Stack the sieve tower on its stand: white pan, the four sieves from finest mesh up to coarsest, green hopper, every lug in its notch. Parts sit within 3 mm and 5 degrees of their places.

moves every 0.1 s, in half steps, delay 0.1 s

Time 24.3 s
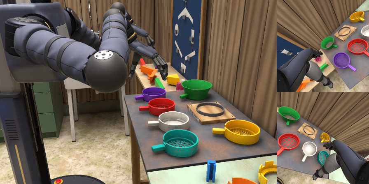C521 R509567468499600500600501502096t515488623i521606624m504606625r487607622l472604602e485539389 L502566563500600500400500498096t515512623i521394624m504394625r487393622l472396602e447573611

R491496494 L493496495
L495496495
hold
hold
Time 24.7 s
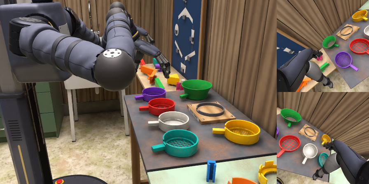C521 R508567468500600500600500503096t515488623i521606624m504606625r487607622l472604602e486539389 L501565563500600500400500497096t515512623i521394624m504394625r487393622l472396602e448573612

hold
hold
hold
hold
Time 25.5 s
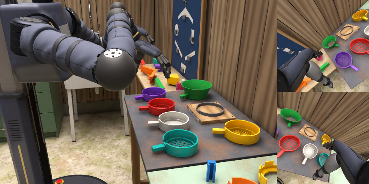C521 R508567468500600500600500503096t515488623i521606624m504606625r487607622l472604602e485539389 L501565563500600500400500497096t515512623i521394624m504394625r487393622l472396602e448573612

Rt500482489i500518489m500513492r500512493l499507495
Rt501481486i500522484m500519487r500516490l499513490
Rt500486489m500513490r500516488l499514488
Rt497493493i500506492m500511491r500509492l498514486
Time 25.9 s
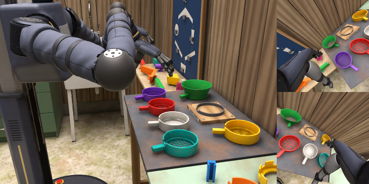C521 R508567468500600500600500503096t516468611i521625614m504623615r487620614l471613596e485539389 L501565563500600500400500497096t515512623i521394624m504394625r487393622l472396602e448573612

Rt498497497i500503496r500508493
Rt500499498
R500502500t502503502i500497503m500496503r500497503l502496505
R506510501t501504504i500495504m500495504r500495504
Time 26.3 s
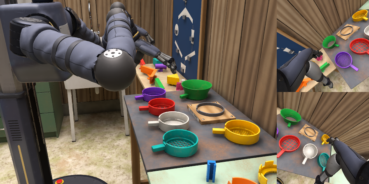C521 R508567468500600500600500503096t514464606i521629607m504630608r487630605l470623586e485539389 L501565563500600500400500497096t515512623i521394624m504394625r487393622l472396602e448573612

R513524505500498500500i500495504m500495504r500495504
R523542506500488500500t500503503i500495504m500495504r500495504
R531558508500476500500t500503503i500496504m500496504
R533562508500468500500t500504503i500496503m500496503
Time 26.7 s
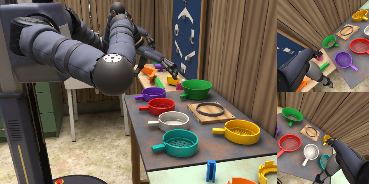C521 R512574469500600500600500509096t515469611i521623613m504623614r487623611l472617593e484542388 L501565563500600500400500497096t515512623i521394624m504394625r487393622l472396602e448573612

R531556508500462498500t500504503
R527550507500460498500t500501500i500497501
R525548507500462500500t500507504i500495503m500497501
R527550509502462500500t500501500i501500500m500500501
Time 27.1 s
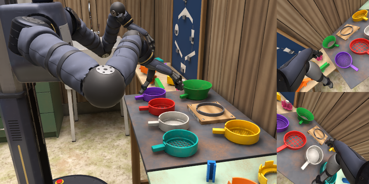C521 R518585471500600499593501536096t515473614i521619616m504620616r487621613l472617593e479547384 L501565563500600500400500497096t515512623i521394624m504394625r487393622l472396602e448573612

R527550509502462498500i500502499m500501500e488506490
R529554508500462498500
R531558508500464498500
R531564510502472500500
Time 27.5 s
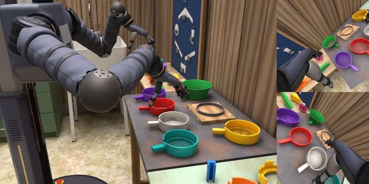C521 R525598473500600499578500563096t515475615i521620615m504621617r487621613l472617593e477550382 L501565563500600500400500497096t515512623i521394624m504394625r487393622l472396602e448573612

R531564510502484500500
R523548506500492500500
R513530505
R506514503500500498500
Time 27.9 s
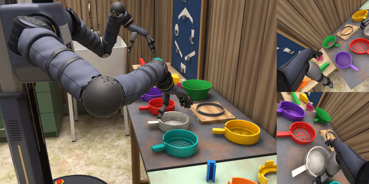C521 R530609474499600500572501569096t514474614i521620615m504621616r487621613l472617593e478553385 L501565563500600500400500497096t515512623i521394624m504394625r487393622l472396602e448573612

hold
hold
hold
R498516500
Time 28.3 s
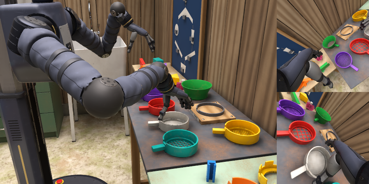C521 R530610475500600500573500569096t514474614i521620615m504621616r487621613l472617593e478554386 L501565563500600500400500497096t515512623i521394624m504394625r487393622l472396602e448573612

R498532500
R500534500
R500526500
R500516500
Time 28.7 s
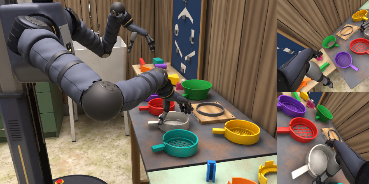C521 R530615475500600500573500569096t514474614i521620615m504621616r487621613l472617593e477557386 L501565563500600500400500497096t515512623i521394624m504394625r487393622l472396602e448573612

hold
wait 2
Rt501504503i500496503m500495504r500495503l500495505
hold
Ri500496504m500494504r500496503l500495504
